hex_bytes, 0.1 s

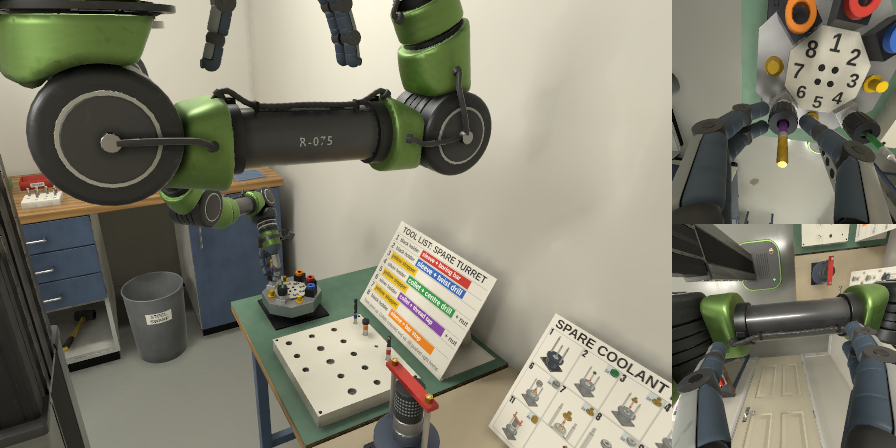R -53 23 497, 0 100 0, 90 0 44, 126, tips 0 -75 146, 12 74 147, -12 74 147. L -205 718 1281, -2 100 0, 51 1 -86, 33, tips 0 26 146, 12 -24 147, -12 -24 146. Base. Camera 1639, 0 39 92, 100 0 0

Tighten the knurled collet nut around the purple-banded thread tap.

8008008008008008000008008008008008008008008008008008008007F6806557BD5800800800800800800800800800800800800
